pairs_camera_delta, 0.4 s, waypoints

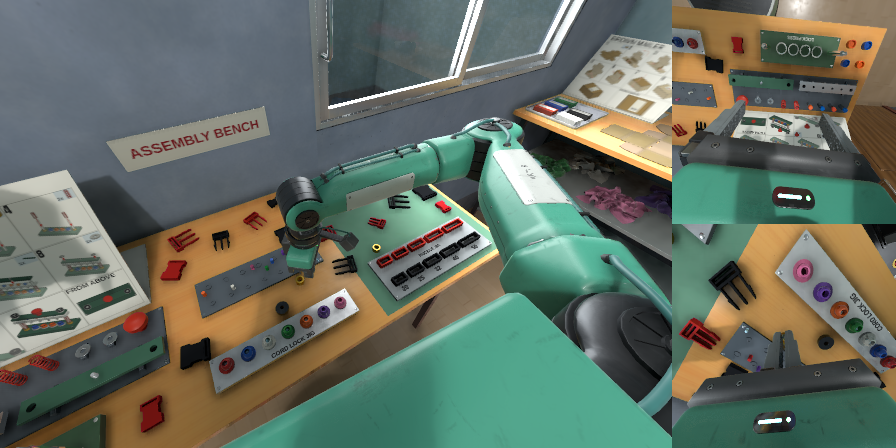R -61 107 586, 0 68 74, -16 73 -67, 5. L -503 151 245, 0 68 73, -91 31 -28, 110. Base. Camera 570, 0 -68 -74

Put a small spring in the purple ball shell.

R: position x=+30 y=+49 z=-43 rotation rx=-0.3 ry=-8.8 rz=-10.1 grip=+1 | L: position x=+0 y=+0 z=+0 rotation rx=+0.0 ry=+0.0 rz=+0.0 | base forward=+0 left=+0 turn_left=+0.0
